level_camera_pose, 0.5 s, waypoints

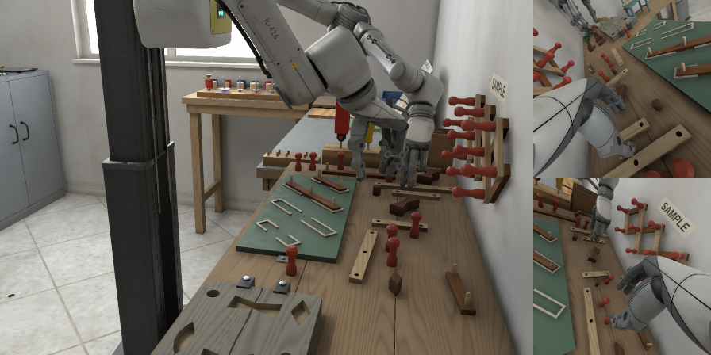R 194 272 828, 0 100 0, 87 0 50, 46, tips 14 20 134, 26 82 136, 7 82 135, -11 44 71. L 355 391 1145, 0 100 0, 30 0 95, 65, tips 12 -10 134, 25 -91 136, 7 -92 135, -11 -43 71. Camera 1275, 0 33 95, 100 0 0
R549568457500600500587500550046t500500500i500500500m500500500r500500500 L589598536500600500530500595065t500500500i500500500m500500500r500500500

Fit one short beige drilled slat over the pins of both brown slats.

L589603536500600500530500595050t501491500i500508500m500509500
